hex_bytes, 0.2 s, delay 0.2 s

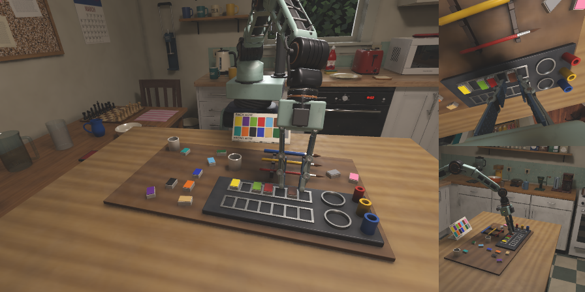R 157 315 432, -11 94 -31, 95 1 -30, 31. Base. Camera 383, -2 45 89, 100 4 0

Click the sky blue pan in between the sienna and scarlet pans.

8A95BE79386B98FA52C10800800800
